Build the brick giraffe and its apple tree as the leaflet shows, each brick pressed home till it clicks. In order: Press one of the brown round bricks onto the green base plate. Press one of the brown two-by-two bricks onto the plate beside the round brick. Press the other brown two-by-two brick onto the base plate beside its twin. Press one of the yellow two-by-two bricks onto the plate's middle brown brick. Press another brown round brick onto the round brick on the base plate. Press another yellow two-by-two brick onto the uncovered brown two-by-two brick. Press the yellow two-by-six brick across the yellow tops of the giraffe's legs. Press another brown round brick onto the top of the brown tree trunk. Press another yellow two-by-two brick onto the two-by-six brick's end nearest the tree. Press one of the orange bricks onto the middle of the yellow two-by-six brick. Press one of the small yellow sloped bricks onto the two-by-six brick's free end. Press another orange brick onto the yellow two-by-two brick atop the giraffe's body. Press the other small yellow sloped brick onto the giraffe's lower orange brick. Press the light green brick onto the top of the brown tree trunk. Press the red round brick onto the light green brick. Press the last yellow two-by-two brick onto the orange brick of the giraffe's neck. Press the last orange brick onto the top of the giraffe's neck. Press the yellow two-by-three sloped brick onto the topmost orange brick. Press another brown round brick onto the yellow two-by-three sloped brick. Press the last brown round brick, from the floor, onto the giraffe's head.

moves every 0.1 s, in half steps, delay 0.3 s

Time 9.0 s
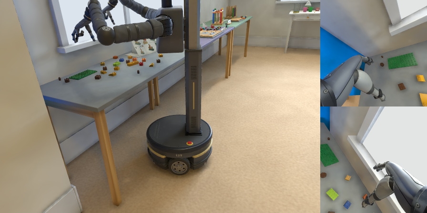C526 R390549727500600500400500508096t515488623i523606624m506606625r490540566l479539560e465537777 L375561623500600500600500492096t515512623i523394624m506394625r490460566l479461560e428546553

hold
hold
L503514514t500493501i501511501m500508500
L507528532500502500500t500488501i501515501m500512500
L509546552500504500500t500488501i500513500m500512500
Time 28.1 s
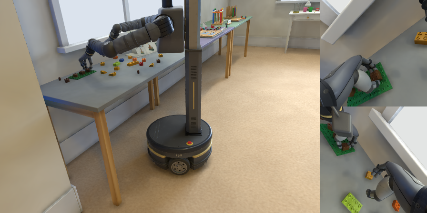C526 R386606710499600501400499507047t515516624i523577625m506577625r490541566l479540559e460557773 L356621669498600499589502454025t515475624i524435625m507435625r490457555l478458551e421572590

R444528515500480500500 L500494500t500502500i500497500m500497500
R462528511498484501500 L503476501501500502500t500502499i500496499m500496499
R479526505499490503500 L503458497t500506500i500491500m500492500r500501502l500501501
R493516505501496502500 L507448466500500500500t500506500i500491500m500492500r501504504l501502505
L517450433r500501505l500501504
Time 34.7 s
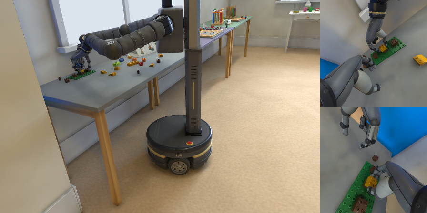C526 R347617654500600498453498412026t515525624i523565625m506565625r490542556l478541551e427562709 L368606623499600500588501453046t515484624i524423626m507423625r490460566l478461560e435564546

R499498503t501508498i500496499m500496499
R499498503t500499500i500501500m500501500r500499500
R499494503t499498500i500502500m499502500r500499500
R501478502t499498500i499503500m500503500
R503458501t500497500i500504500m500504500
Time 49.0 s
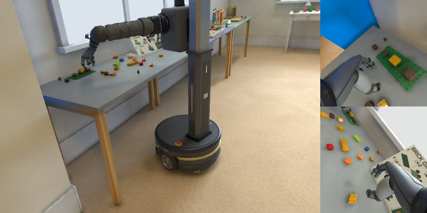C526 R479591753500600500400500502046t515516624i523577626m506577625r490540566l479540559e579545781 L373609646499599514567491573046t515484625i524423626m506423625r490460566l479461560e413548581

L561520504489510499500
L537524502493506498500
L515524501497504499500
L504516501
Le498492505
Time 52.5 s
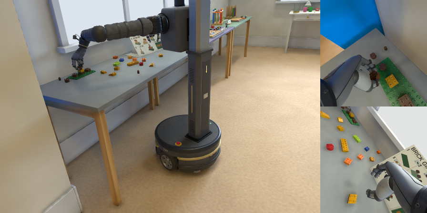C526 R479591753500600500400500502046t515516624i523577626m506577625r490540566l479540559e579545781 L346609640494597524552483584023t515473624i524436625m506434625r490459557l478459552e410547586

L495516498
hold
hold
hold
hold
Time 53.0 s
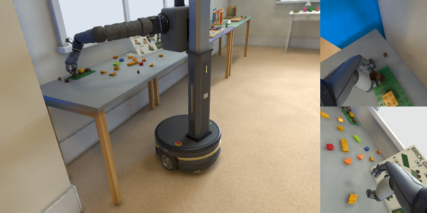C526 R479591753500600500400500502046t515516624i523577626m506577625r490540566l479540559e579545781 L340613638493596526550481585023t515473624i524436625m506434625r490458556l478458551e410549587

L498506507497498499500
L496512512
L498512511497498499500
L499508504
L496504501
L492500503
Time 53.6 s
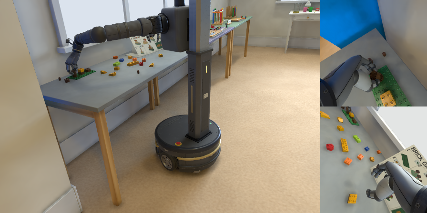C526 R479592754500600500400500502046t515516624i523577626m506577625r490540566l479540559e579545781 L340615639493597524548482586023t515473624i524436625m506434625r490458556l478458551e409549590

L496500508
L502500512497500499500
L502500512485500494500
L498504511471500491500
L497520510465500491500
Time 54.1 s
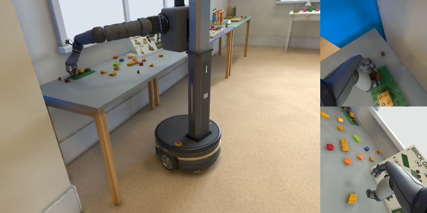C526 R479591753500600500400500502046t515516624i523577626m506577625r490540566l479540559e579545781 L339616641493597523548483586023t515473624i524436625m506434625r490458556l478458551e408550592

L498534507469500490500
L499534503480500492500
hold
hold
hold
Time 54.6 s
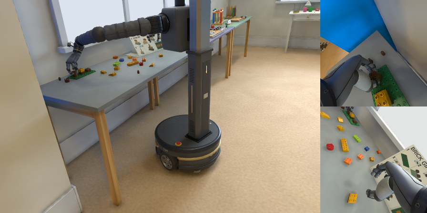C526 R480591754500600500400500502046t515516624i523577626m506577625r490540566l479540559e579545781 L339617642500600499547501588023t515473624i524436625m506434625r490458556l478458551e404552608

L499514498500500500500t503475492i498513496m500511496r500499500
L500500500t501491498i499504499m500504499
L500498500500498500500t500501500i500499500m500499500r500501500
L500496500t500502500i500498500m500498500r500501500
L502480499t500503500i500497500m500497500
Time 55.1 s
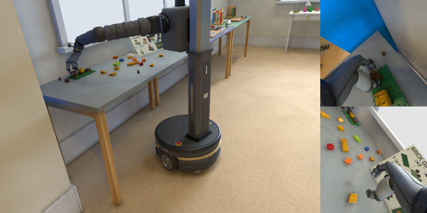C526 R479592753500600500400500502046t515516624i523577626m506577625r490540566l479540559e579545781 L339617642500600498547501588024t515473624i524436625m506433625r490458556l478458551e404552607

L505464502500502500500t500503500i500496500m500497500
L530460513500514500500t500509500i500490500m500491500r500500503l500501504e503476473
L560468526500526500500t501507500m500493500r500501504l500501503
L586480536500540500500m501495500r500501507l501502506
L600494544500550500500l500501503
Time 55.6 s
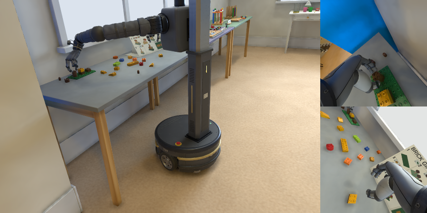C526 R479591754500600500400500502046t515516624i523577626m506577625r490540566l479540559e579545781 L341611644500600498550501586036t514479624i524429625m506428625r490459557l478459552e404549604

L605500546502558499500i500499500r500500504l500500503
L604502549502562499500r500500502l500500502
L603502547499564498500r500500502l501501502
L600502546499564498500l501500501e508494480
L600500546501562497500l501500501
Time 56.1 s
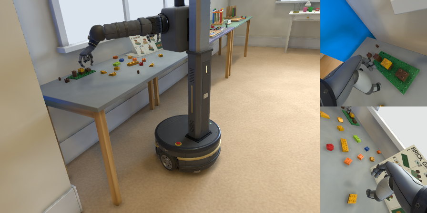C526 R479591753500600500400500502046t515516624i523577626m506577625r490540566l479540559e579545781 L370608657498600499587502548046t515484624i524423625m507423625r490460565l478460558e408548591

L603500547501562497500
L600504544501558497500
L593506542501550497500
L578516534499538498500
L558524527500528500500
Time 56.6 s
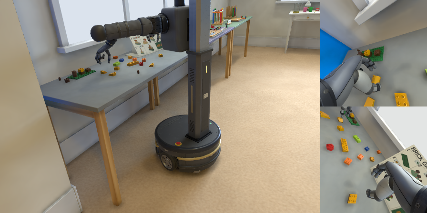C526 R479591753500600500400500502046t515516624i523577626m506577625r490540566l479540559e579545781 L395608668499600500600501498046t515484624i524423625m507423625r490460566l479461559e410547588

L533530516500518500500e493504511
L513528506501510497500
L503516501
L499506498
hold
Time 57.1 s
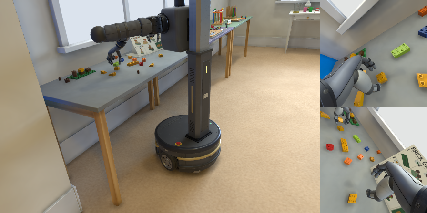C526 R479592753500600500400500502046t515516624i523577626m506577625r490540566l479540559e579545781 L408614674499600500597501474046t515484624i524423625m507423625r490460566l479461559e408549592

hold
hold
L501520502t500495500i500505500m500505500
L501538502501498502500
L501538502t500495500i500505500m500505500
L501524502500500500500t500496500i500505500m500505500
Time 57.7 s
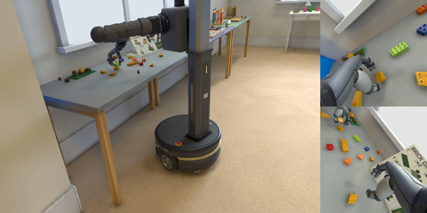C526 R479591753500600500400500502046t515516624i523577626m506577625r490540566l479540559e579545781 L408616674500600500597500474046t515484624i524423625m507423625r490460566l479461559e408550592

L502512499t500496500i500505500m500505500
Lt500496500i500505500m500505500
Lt499496500i500505500m500505500
Lt499500500i500501500m500501500
Lt501488497i499505498m500505498r500500499l500500499
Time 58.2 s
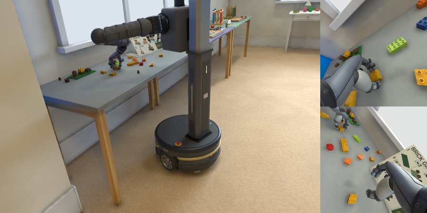C526 R479591753500600500400500502046t515516624i523577626m506577625r490540566l479540559e579545781 L409623674499600500597501474030t516477624i524432625m506432625r490460566l479461559e408553594

Lt502475492i498511496m499510495r500500497l500500497
Lt503467488i498515495m499515493
L498498501t503469489r500500497l501500497
L498480501t503469489i498516495m499515494r500500497l501499498
L492462501497502499500l501499498
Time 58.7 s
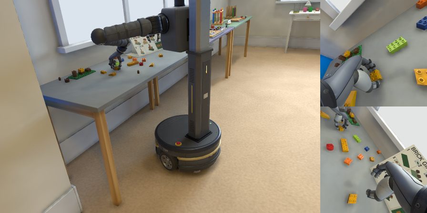C526 R479591753500600500400500502046t515516624i523577626m506577625r490540566l479540559e579545781 L409623674500600500597500474026t515475624i523434625m506433625r490460564l479461557e408553594

L461454499495506498500r500500497l500500498
L430458499492508496500
L402470498487512494500i499516495r500499497l500500498
L387484499485514493500e499482498
L381490499485516493500e495484510
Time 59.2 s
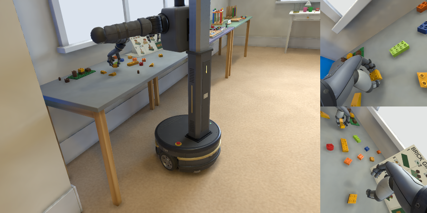C526 R479591753500600500400500502046t515516624i523577626m506577625r490540566l479540559e579545781 L401614674501600496596498471026t515474624i523434625m505434625r490460560l479460554e409549590

L383490498483516493500r500499498l500499499e490488525
L387492499483514495500
L396492498486512496500
L412498497490510497500r499499499l500499499
L432502498494506500500
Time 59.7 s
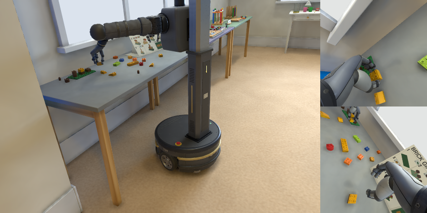C526 R479591753500600500400500502046t515516624i523577626m506577625r490540566l479540559e579545781 L372611673507598482591486460026t515475624i524434625m506434625r490458557l478459552e407545594

L459512497496504501500
L481518500498502501500
L494514500
hold
hold
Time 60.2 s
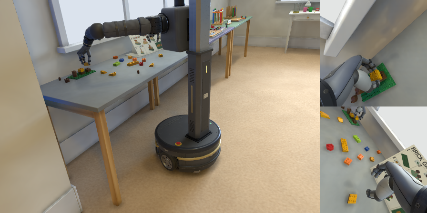C526 R479592753500600500400500502046t515516624i523577626m506577625r490540566l479540559e579545781 L354612672508596475588481456026t515475624i524434625m506434625r490458556l478458551e405546601

hold
hold
L502504499
L504510501502500499500
L504510501
L502508499
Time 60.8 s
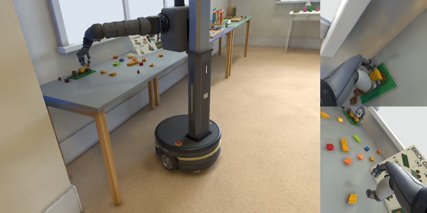C526 R479591753500600500400500502046t515516624i523577626m506577625r490540566l479540559e579545781 L354613672508596475588482456026t515475624i524434625m506434625r490458556l478458551e405547601

L505504496
L509500495
L504498492
L499500490503500501500
L498502488517500505500
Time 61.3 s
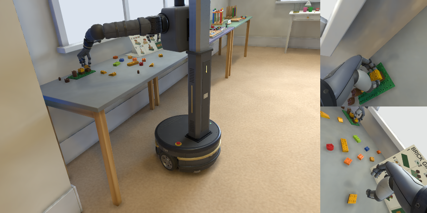C526 R479591753500600500400500502046t515516624i523577626m506577625r490540566l479540559e579545781 L355615672508597475588482455026t515475624i524434625m506434625r490458556l478458551e405547600

L502508487529500509500
L502522489534500512500
L502536493530500508500
L502534495518500504500
hold
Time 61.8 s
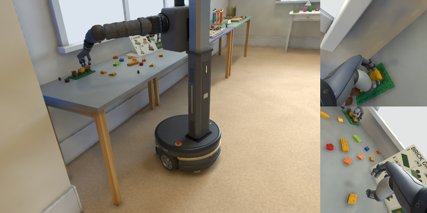C526 R479591753500600500400500502046t515516624i523577626m506577625r490540566l479540559e579545781 L355616670503599490588493454026t515475624i524434625m506434625r490458556l478458551e409548590

L500530500
hold
L500526500t503476492i499511497m500511496
L500514500499500498500t501492498i499504499m500504499
L502500499500500500500t500501500i500499500m500499500
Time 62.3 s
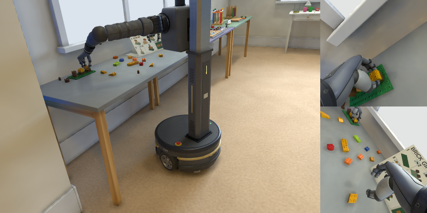C526 R480591753500600500400500502046t515516624i523577626m506577625r490540566l479540559e579545781 L355617670498600502588502453025t514475624i524435625m506434624r490458556l478458551e410549587

L502498499t500502500i500498500m500498500
L501494502t500503500i500497500m500497500
L501478502t500503500i500496500m500496500
L501458502t501507500i500491500m500492500r500500503l501502504
L507434502499502503500t501505500r500501504l500501503
L520416508497506503500r500502507l501502506e503478490
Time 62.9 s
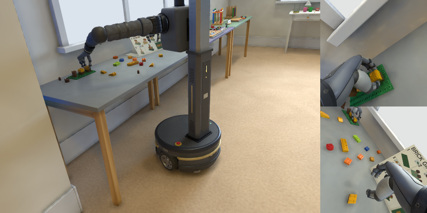C526 R479591753500600500400500502046t515516624i523577626m506577625r490540566l479540559e579545781 L355616670499600502588502453032t514479624i523432625m506431625r490458556l478458551e411549586

Re501498502 L551424520494508502500m500498500r500500504l500501503e501478497
L581446533492508503500m501499501r500500504l500500503e498486505
L601474541491508503500l500500502e494494515
L609492545491510503500r500500502e491496524
L611500546492512503500r500500502e485498535
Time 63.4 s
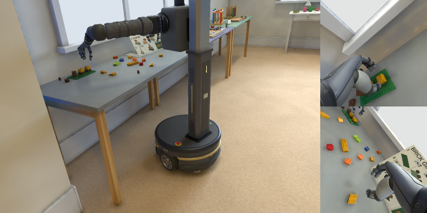C526 R479591753500600500400500502046t515516624i523577626m506577625r490540566l479540559e579545781 L363598673497600499586503450045t515484624i524423625m506423625r490459562l478461557e411544584

L611500546492510503500l501500501e481496549
L613502545491510505500r500501501e477494563
L613502545491512505500e478492576
L611502546491512503500
L611500546491512503500
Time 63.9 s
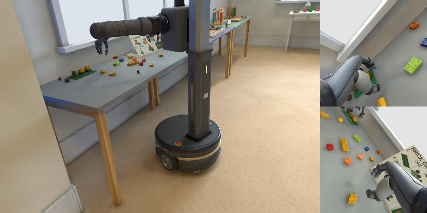C526 R479591753500600500400500502046t515516624i523577626m506577625r490540566l479540559e579545781 L392596685492599492581502442046t515484624i524423625m507423626r490459566l478461559e407543595

L613502545491512505500
L611508544491510505500e495494625
L596530539493508505500e502504616
L574554529495508504500
L546568516496506501500
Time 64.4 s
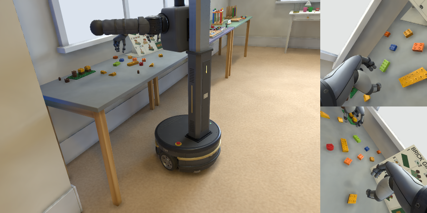C526 R479591753500600500400500502046t515516624i523577626m506577625r490540566l479540559e579545781 L423596697485598485574501433046t515484624i524423625m507423626r490460566l479461559e403542624

L520568508496504501500
L505554502498504501500
L503538501
L500518500
L500504500
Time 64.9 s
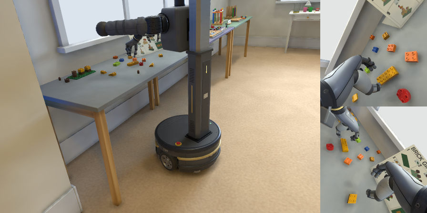C526 R479591753500600500400500502046t515516624i523577626m506577625r490540566l479540559e579545781 L437611702482597482570500429046t515484624i524423625m507423626r490460566l479461559e405550639

hold
hold
L503522501t500495501i500504501m500505500
L506540504e505516513
L505540502i500505500m500506500
L501526502t500495500i500506500m500506500
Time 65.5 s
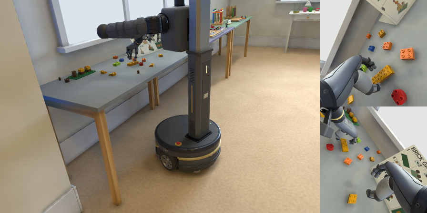C526 R479591753500600500400500502046t515516624i523577626m506577625r490540566l479540559e579545781 L437615703481597482570500428046t515484624i524423625m507423626r490460566l479461559e405553639

L500514500t500495500i500506500m500506500
Lt500495500i500505500m500506500
Lt500499500i500506500m500501500
Lt500493498i500504499m499503498
Lt502480494i499509497m499509496r500500498l500500498
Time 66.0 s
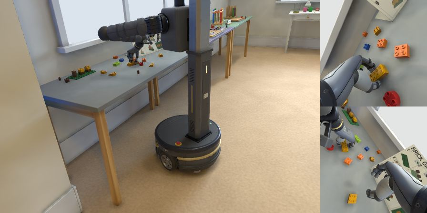C526 R479591753500600500400500502046t515516624i523577626m506577625r490540566l479540559e579545781 L438623703482597482570500428029t515477625i524432626m507433626r490460566l479461559e406556641

Lt503468489i498513495m499514494r500500497
Lt504467488i498516495m499515494l501500497
L499496498m499516494r500500497
L497480499500498500500r500500497l501499498
L492462496t503468488l500500498
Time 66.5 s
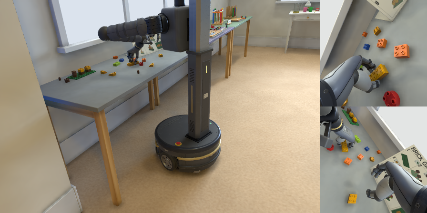C526 R479591753500600500400500502046t515516624i523577626m506577625r490540566l479540559e579545781 L438623703482597482570500428026t515474624i524434625m506434625r490460564l478461557e406556641

L465454485497496499500r500500497l500500498
L435456472495494498500
L410468461496492495500r500499497l500499498e487462407
L395480454496490495500
L390486451494490496500
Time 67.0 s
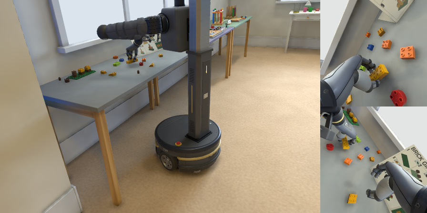C526 R479592754500600500400500502046t515516624i523577626m506577625r490540566l479540559e579545781 L432615701483596480572499430025t515474624i524434625m505434625r490460560l479460554e403550632

L391488453494488494500i497517494r500499498l500499498
L389488454494488494500
L388488452494488494500e513486434
L388488452494488494500r500498499e511486452
L390490451494488494500e510492461
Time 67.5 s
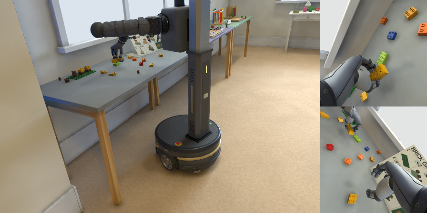C526 R479591753500600500400500502046t515516624i523577626m506577625r490540566l479540559e579545781 L404610688490596474578491438025t515474624i523434625m505434625r490459557l478459551e404545607

L391490453496488495500e508496470
L391488453496488495500
L395488454496490495500
L403490458496492495500
L417496463497494497500
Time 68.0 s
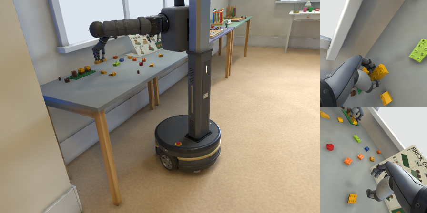C526 R479592753500600500400500502046t515516624i523577626m506577625r490540566l479540559e579545781 L374607675500595469583483447025t515474624i523434625m505434625r490457555l478458551e406543597

L436502474497496499500
L462510483
L482514491500498500500
L494512496
hold
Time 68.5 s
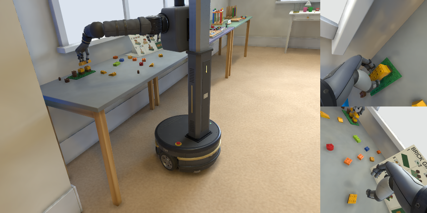C526 R479591753500600500400500502046t515516624i523577626m506577625r490540566l479540559e579545781 L352606665506594466586478453025t515474624i523434625m505434625r490457555l478458551e406544598

Lt502468488
hold
hold
L501504504499508503500
L503510508499514504500
